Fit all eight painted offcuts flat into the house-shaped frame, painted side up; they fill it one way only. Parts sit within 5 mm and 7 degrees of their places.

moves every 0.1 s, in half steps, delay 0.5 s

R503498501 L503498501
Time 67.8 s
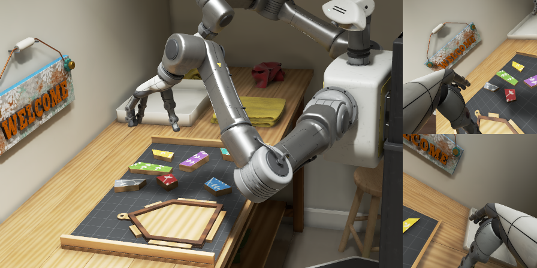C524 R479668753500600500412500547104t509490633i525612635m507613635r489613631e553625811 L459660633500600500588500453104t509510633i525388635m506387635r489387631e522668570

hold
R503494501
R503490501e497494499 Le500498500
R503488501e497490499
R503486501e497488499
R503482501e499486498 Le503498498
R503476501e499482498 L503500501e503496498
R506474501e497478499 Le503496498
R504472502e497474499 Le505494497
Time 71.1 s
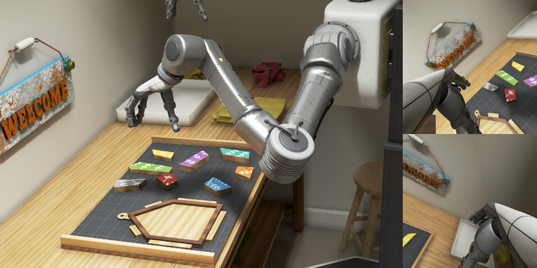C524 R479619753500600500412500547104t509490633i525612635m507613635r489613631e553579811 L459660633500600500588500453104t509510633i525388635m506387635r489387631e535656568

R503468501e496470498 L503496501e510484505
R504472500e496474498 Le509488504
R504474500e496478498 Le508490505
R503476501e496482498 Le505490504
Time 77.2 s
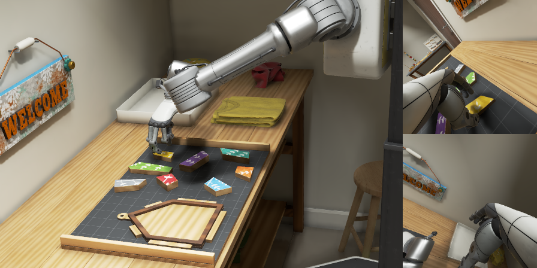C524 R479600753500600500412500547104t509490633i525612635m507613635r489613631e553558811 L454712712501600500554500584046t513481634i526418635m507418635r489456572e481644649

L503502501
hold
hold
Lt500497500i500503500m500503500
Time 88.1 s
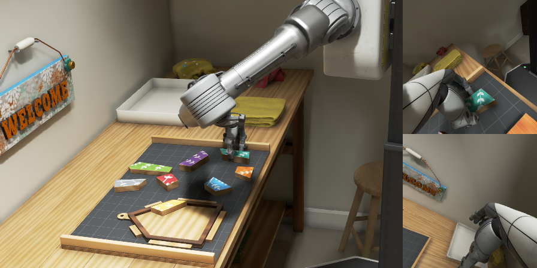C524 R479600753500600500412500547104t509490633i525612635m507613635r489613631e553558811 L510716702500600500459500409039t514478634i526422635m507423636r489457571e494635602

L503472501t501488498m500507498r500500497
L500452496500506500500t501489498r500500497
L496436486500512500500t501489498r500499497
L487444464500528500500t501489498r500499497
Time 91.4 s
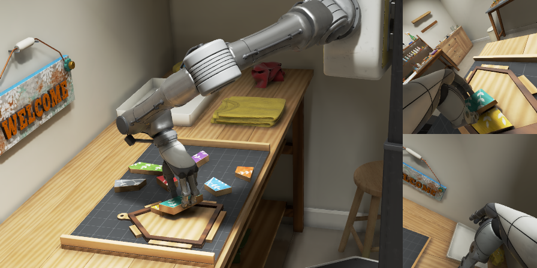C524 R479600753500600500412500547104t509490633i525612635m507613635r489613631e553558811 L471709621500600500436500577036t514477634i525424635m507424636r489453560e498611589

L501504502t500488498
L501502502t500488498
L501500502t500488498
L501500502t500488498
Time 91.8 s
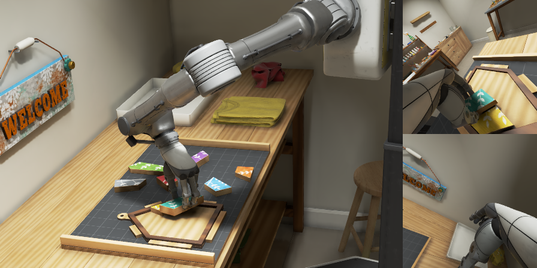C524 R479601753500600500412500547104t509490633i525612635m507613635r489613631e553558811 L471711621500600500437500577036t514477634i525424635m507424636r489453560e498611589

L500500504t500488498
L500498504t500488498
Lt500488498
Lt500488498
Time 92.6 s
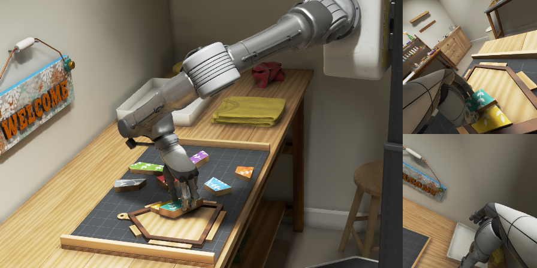C524 R479600753500600500412500547104t509490633i525612635m507613635r489613631e553558811 L471712622500600500437500577036t514477634i525424635m507424636r489453560e497613590

Lt500501500i500499500m500499500
hold
Lt500500501i500498500m500499500
Lt500501500m500499500
Lt499504500i500495500m500494500r500502504
L503496501t499507500i500492500m500491500r500503507
L503486501t499508500i500490500m500490500r500503507
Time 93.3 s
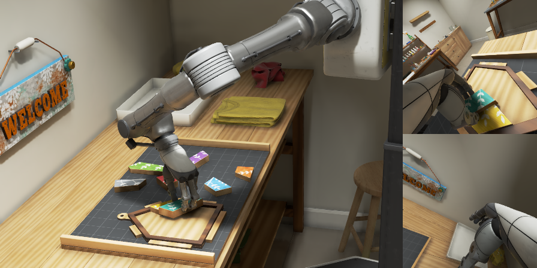C524 R479600753500600500412500547104t509490633i525612635m507613635r489613631e553558811 L471713622500600500437499577039t514479634i526424635m507424636r489453560e497613590

L504470502497500499500t499505500r500501506
L514462515497498499500i500497500r500500504
L532466537500492500500
L551476560500482500500
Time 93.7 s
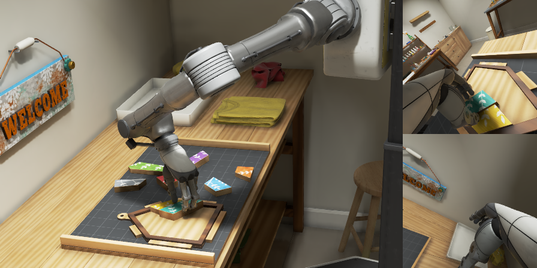C524 R479600753500600500412500547104t509490633i525612635m507613635r489613631e553558811 L471713622500600500437499577043t514480634i526421635m507421636r489454561e497613590

L567486578500472500500r500500501
L577496589502466499500
L581498593502464499500e484534524
L584498596501464497500e482536528
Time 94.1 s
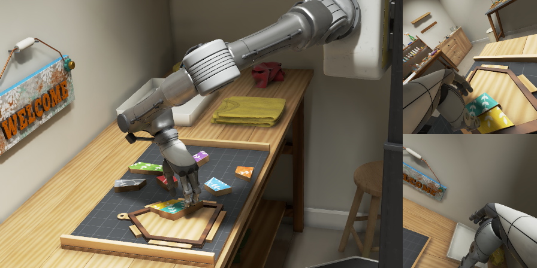C524 R479600753500600500412500547104t509490633i525612635m507613635r489613631e553558811 L472708623500600499436500577059t512487635i526411635m507412636r489456570e498611590

L584498596501462497500
L583500595502462499500
L581500593502464499500
L576504585502468499500
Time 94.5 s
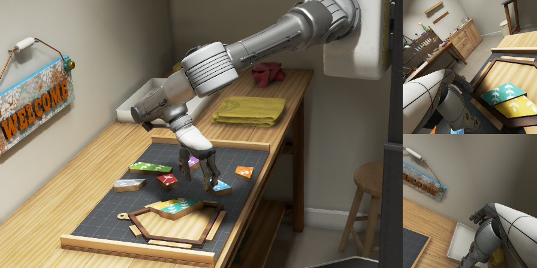C524 R479600753500600500412500547104t509490633i525612635m507613635r489613631e553558811 L484705638499600499424500565060t512487634i526411635m507411636r489456571e496614592

L566510572502474499500
L546522551502482499500
L524532527502490499500
L511530510
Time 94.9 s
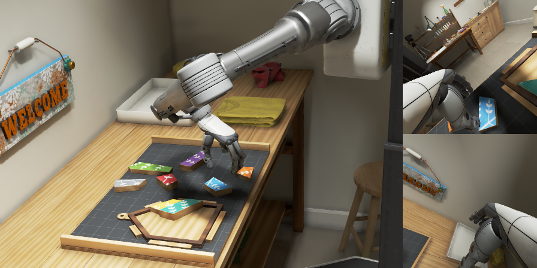C524 R479600753500600500412500547104t509490633i525612635m507613635r489613631e553558811 L501705658499600499409500542060t512487634i526411635m507411636r489456571e493622598

hold
L503502501
hold
hold
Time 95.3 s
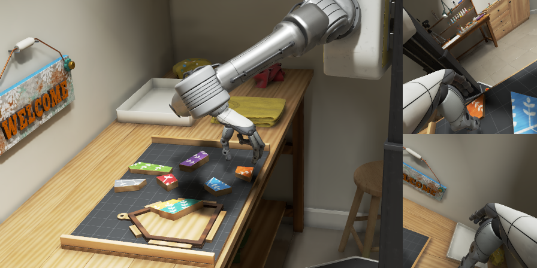C524 R479600753500600500412500547104t509490633i525612635m507613635r489613631e553558811 L514706671500600499403500525060t512487634i526411635m507411636r489456571e491631604

L503506501
L503512501
L503518501
L503518501503498501500
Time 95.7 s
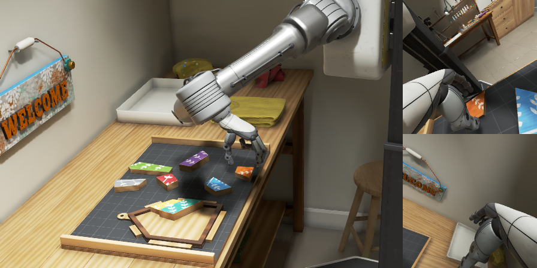C524 R479600753500600500412500547104t509490633i525612635m507613635r489613631e553558811 L515711674500600499403500523060t512487634i526411635m507411636r489456571e492634605

L503518501
L503516501500500500500
hold
L503502501
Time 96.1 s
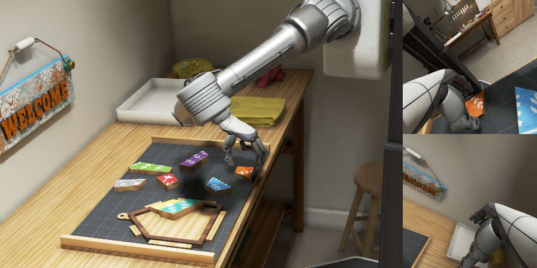C524 R479600753500600500412500547104t509490633i525612635m507613635r489613631e553558811 L515713674500600499403500523060t512487634i526411635m507411636r489456571e492635605

hold
hold
Lt500499500i500502500m500502500
Lt501496500i500505500m500506500
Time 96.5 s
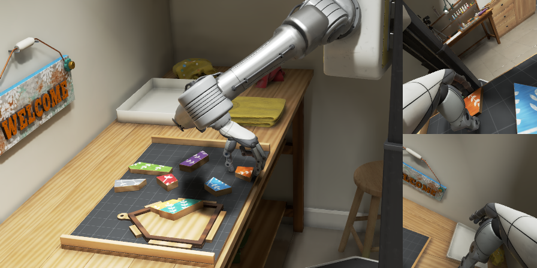C524 R479600753500600500412500547104t509490633i525612635m507613635r489613631e553558811 L515717674501600500402500522060t512487634i526411635m507411636r489456571e493637605

Li500505500
Lt501496500i500505500m500506500
Lt501496500i500505500m500506500
Lt501496500i500505500m500506500
Lt500500499i500505500m500501500
Lt500497499i500501500m500502499
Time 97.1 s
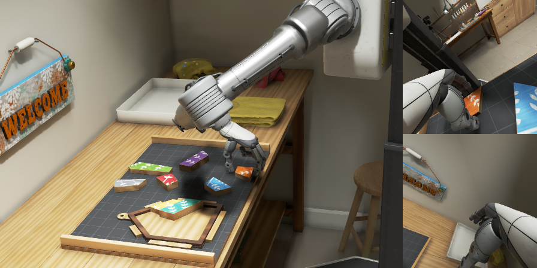C524 R479600753500600500412500547104t509490633i525612635m507613635r489613631e553558811 L515718674500600500402500522056t513486635i526414635m507414636r489456571e493637606

Lt501492499i500502499m500504498r500500499
Lt501487499i499503499m499506498r500500497
L503494501t501486498i499505499
L503480501t501487498m500507498r500500497
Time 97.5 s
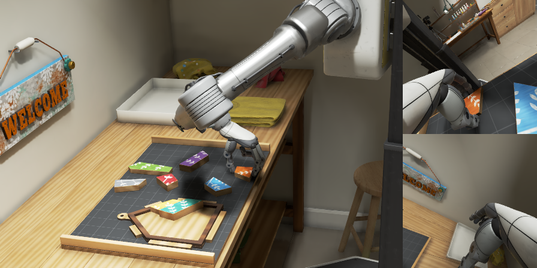C524 R479600753500600500412500547104t509490633i525612635m507613635r489613631e553558811 L515718674500600500402500522047t513483635i526420636m507420636r489456571e493637606

L502462499501502502500t501487498r500500497
L496444490501514502500t501488498i500506499r500500497
L489436479498528501500t501488498r500499497
L475456456498546501500t501488498r500499497
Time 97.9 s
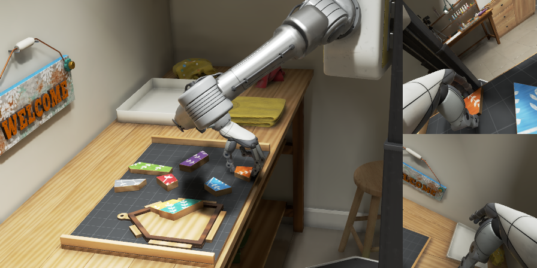C524 R479600753500600500412500547104t509490633i525612635m507613635r489613631e553558811 L515718674500600500402500522046t513482634i526420635m507421635r489456570e493637606

L463480433500562500500t501488498r500499497
L459494419500572500500t501488498r500499497
L458498418498574501500t501488499
L456500419498576501500t501487499r500499498
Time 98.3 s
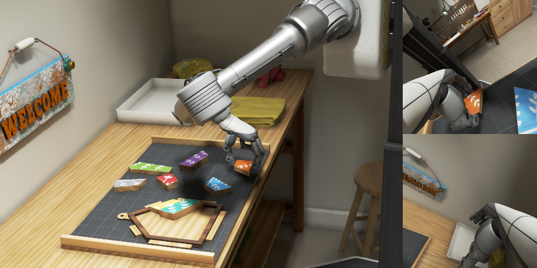C524 R479601753500600500412500547104t509490633i525612635m507613635r489613631e553558811 L515710673500600501403499526045t513482634i526420635m507421635r489456566e492633604

L455500417498576501500t501487499
L455498417497576502500t501487498r500499499
L458498418497576502500t501487498
L459498419498574501500t501487498
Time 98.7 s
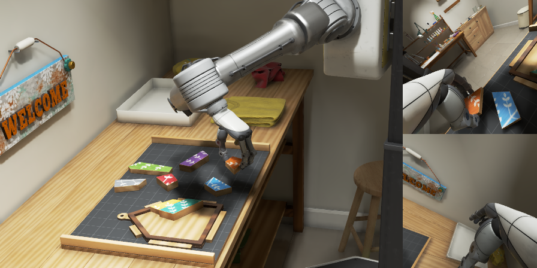C524 R479601753500600500412500547104t509490633i525612635m507613635r489613631e553558811 L509705662500600501418499557045t513482634i526421635m507421635r489455563e491624601

L459498422498568501500t501488498
L463502429498558501500t501488498
L469506439499546503500t501488498
L481516458499528503500t501487498
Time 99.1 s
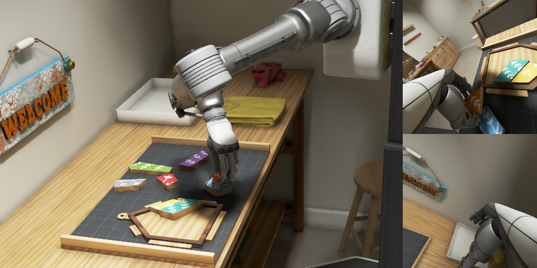C524 R479601753500600500412500547104t509490633i525612635m507613635r489613631e553558811 L498705643500600502467499594045t513482634i526421635m507421635r489454560e493614595

L491524478498514501500t501487498e500500500
L497518492t501488498
Lt501488498
Lt501488499
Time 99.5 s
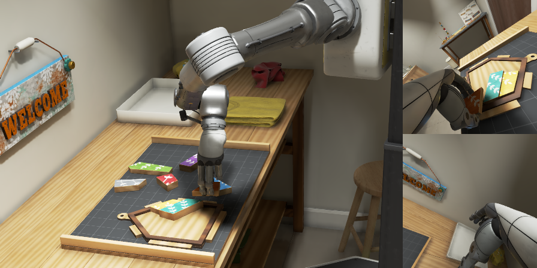C524 R479600753500600500412500547104t509490633i525612635m507613635r489613631e553558811 L489705627501600501515499599045t513482634i526421635m507421635r489453560e501603586

Lt501487499m499506499
Lt501487499
Lt501487498
Lt501487498m500507498
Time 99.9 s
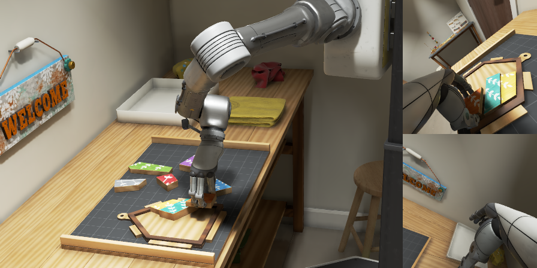C524 R479600753500600500412500547104t509490633i525612635m507613635r489613631e553558811 L486709620501600500529499596045t513482634i526421635m507421635r489453560e503601584

L502502499501500502500t501488498
L501506497t501488498
L501510497t501488498
L502512499498502501500t501487498
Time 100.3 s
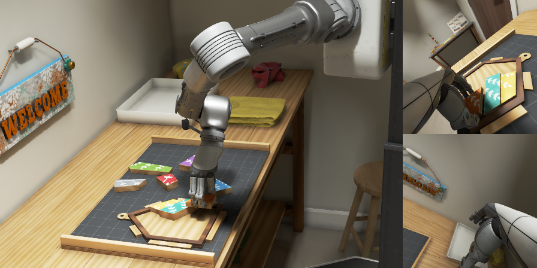C524 R479600753500600500412500547104t509490633i525612635m507613635r489613631e553558811 L486709620501600500529500596045t513482634i526421635m507421636r489453560e503601584

L503512501t501487498
L503510501t500487498
L501506502500498500500t500488498
L502502503t500488498
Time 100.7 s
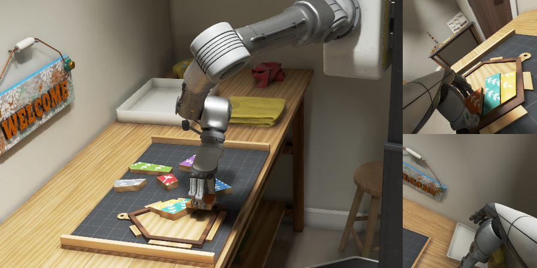C524 R479601753500600500412500547104t509490633i525612635m507613635r489613631e553558811 L486710620500600501529499596045t513482634i526421635m507421635r489453560e503601584

L502502503500498500500t500487498
L502502503t500487498
L504502502t500487498
L505500504501498502500t500487498
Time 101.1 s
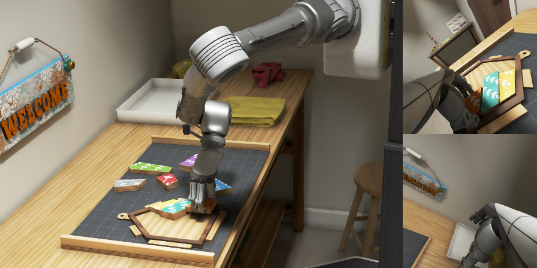C524 R479601753500600500412500547104t509490633i525612635m507613635r489613631e553558811 L485713620500600500530500595045t513482634i526421635m507421635r489453560e502603585

Lt500487498
Lt500487498
Lt500487498
Lt500487498
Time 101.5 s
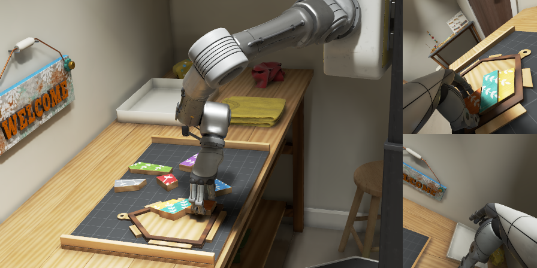C524 R479600753500600500412500547104t509490633i525612635m507613635r489613631e553558811 L485714620500600500528500596045t513482634i526421635m507421635r489453560e501605586

Lt500491499i499504500m500505499
L503500501t500497500i500501500m500502500
Lt500501500i500499500m500499500
hold
Lt500501500i500499500m500499500
Li500499500m500499500
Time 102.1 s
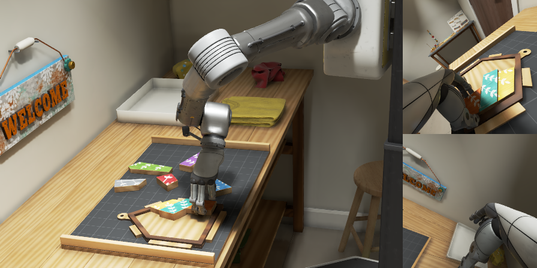C524 R479600753500600500412500547104t509490633i525612635m507613635r489613631e553558811 L486714621499600501527500596045t513482634i526421635m507421635r489453560e501605586

Lt500503500i500497500m500497500
Lt499504500i500495500m500494500r500501503
L501494502t500502500i500495500r500503506
L501478502499500498500r500503507
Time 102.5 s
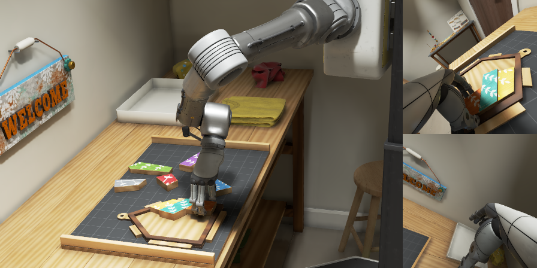C524 R479600753500600500412500547104t509490633i525612635m507613635r489613631e553558811 L486715621499600501527500596048t513484634i526419635m507419636r489453560e501605586

L498462504t500499500r500502507
L483454518499496498500
L460456534498492501500r500500503
L433472556500486500500
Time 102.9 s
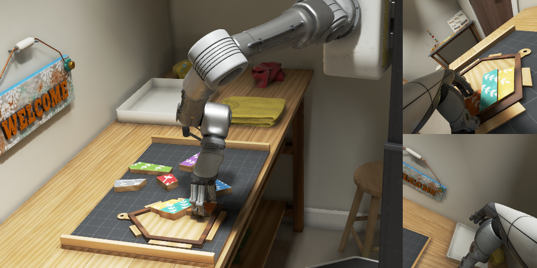C524 R479600753500600500412500547104t509490633i525612635m507613635r489613631e553558811 L486715621499600501527500596056t512487634i526415635m507415636r489454562e501605586

L414488570500482500500r500500501
L404498576500482500500
L402498577500482500500
L403498579500480500500
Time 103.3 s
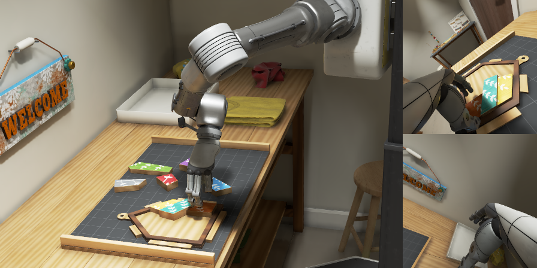C524 R479600753500600500412500547104t509490633i525612635m507613635r489613631e553558811 L483707623500600500525500597057t513486634i526413635m507413636r489457570e502602585

L405498578499480503500
L407496577499480503500
L408498576499482503500
L419506567499484503500
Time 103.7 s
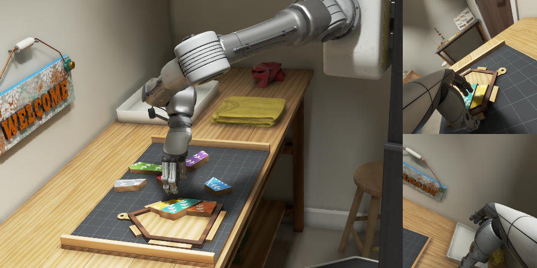C524 R478601753500600500412500547104t509490633i525612635m507613635r489613631e553558811 L464705638501600500513500599057t513486634i526413635m507413636r489457571e493607595

L436516552499488503500
L462526530
L486532511500498504500
L500522500
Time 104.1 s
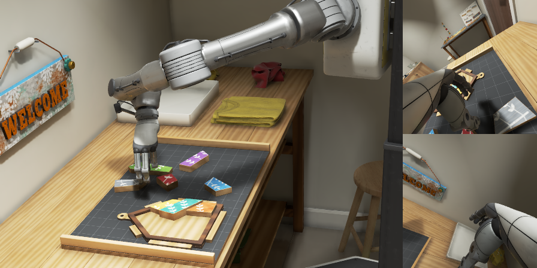C524 R479600753500600500412500547104t509490633i525612635m507613635r489613631e553558811 L443705654502600499498501600057t513486634i526413635m507413636r489457571e482616613

hold
hold
hold
L502504499501500502500t500498500i500502500m500503499
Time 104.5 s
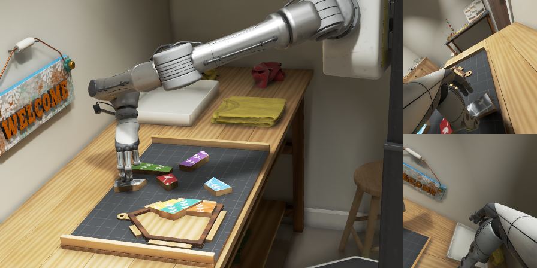C524 R478601753500600500412500547104t509490633i525612635m507613635r489613631e553558811 L431708664502600499491501600057t513486634i526413635m507413636r489457571e477622630

L502512499503502501500i500501500m500502499
L502516499t500493499i499503500m499503499r500500499
L503514501t500498500i500502500m500501500r500500501
L503514501t500497500i500502500m500502500r501500500
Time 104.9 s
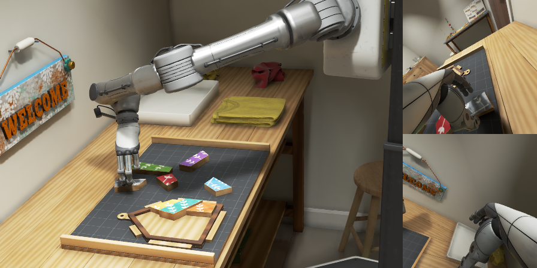C524 R479600753500600500412500547104t509490633i525612635m507613635r489613631e553558811 L431711664500600499490501600057t513486634i526413635m507413636r489457571e477624631

L503512501t500501500m500500501r500500501
hold
Lt500501500
Li500499500
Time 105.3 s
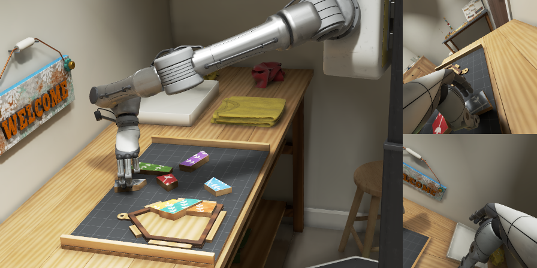C524 R479600753500600500412500547104t509490633i525612635m507613635r489613631e553558811 L431714664500600501491499600050t513482634i525415635m507416635r489457571e477625631

hold
Lt500499500i500502500m500502499
Lt501495500i500505500m500506499
Li500505500m500505500
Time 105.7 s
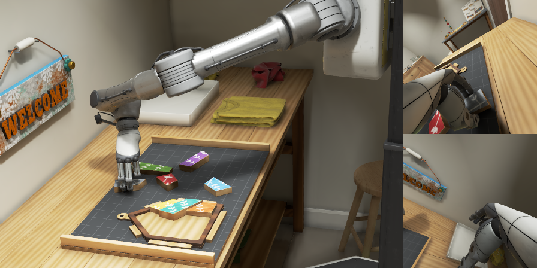C524 R479600753500600500412500547104t509490633i525612635m507613635r489613631e553558811 L431717664500600501491499600050t513482634i526416635m507416636r489457572e478626632

Lt501496500i500505500m500504500
Lt501497500i500505500m500504500
Lt501497500i500505500m500505500
Lt500501500i500501500
Lt500497500i500501500m500500499r500500499
Lt501492499i499503499m500501499r500500498
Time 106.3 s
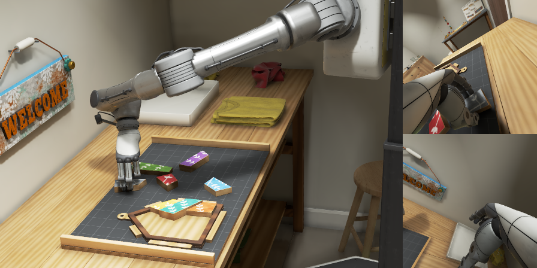C524 R479600753500600500412500547104t509490633i525612635m507613635r489613631e553558811 L431717664500600501491499600042t514479634i526420635m507421635r489457572e478626632

Lt501487498i499505499m500503499r500500497
L503494501t501489498m500504499r500500497
L504480500498500501500t501489498i500507499m500506499r500500497
L504460500498498501500t501489498r500500497
L508442495498486501500t501489498r500500497
